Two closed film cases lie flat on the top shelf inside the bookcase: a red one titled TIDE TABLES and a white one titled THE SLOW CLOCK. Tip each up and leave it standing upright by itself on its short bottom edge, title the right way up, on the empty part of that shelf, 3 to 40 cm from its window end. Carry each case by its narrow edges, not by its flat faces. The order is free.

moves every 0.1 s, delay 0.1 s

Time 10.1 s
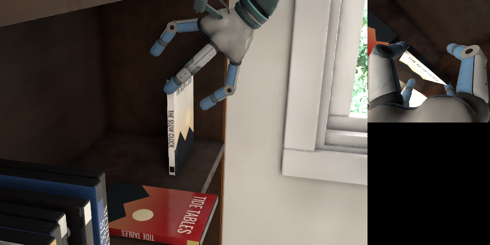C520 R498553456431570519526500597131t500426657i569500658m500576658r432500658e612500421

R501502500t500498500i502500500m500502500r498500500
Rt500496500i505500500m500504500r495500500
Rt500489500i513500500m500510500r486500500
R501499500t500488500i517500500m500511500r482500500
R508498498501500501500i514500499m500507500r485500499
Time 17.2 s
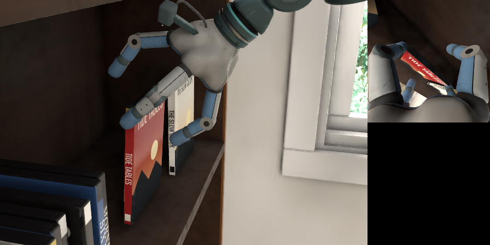C520 R486551409429568519526500597131t500426657i568500658m500576657r432500658e601497410

R500501500499500498500
R500503500499500496500
R499504500498500495500
R500505501498500496500
R500504501
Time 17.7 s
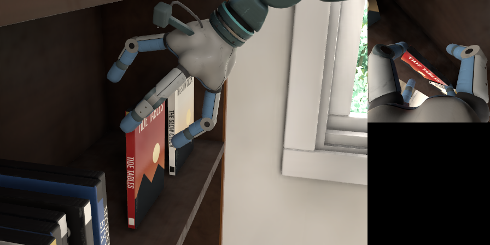C520 R486553409433573517526501597131t500426657i568500658m500576657r432500658e599498410

R500504500500500499500
R500503500
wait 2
R499503501t500503500m500496500
R498503501t500501500m500501500
Rt500498500i502500500m500502500r498500500
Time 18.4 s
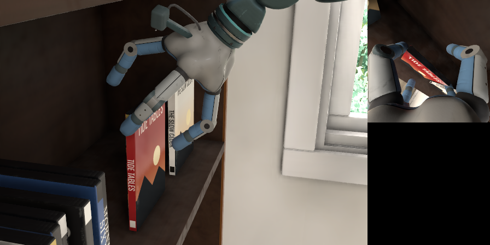C520 R485554409434573517526501597132t500426657i568500658m500577657r432500658e598498410

Rt500496500i505500500m500504500r495500500
Rt500490500i514500500m500510500r486500500
R501500500t500487501i518500500m500512501r482500500
R510499497500500501500m500507500
R520499495501500502500t500496500i509500499
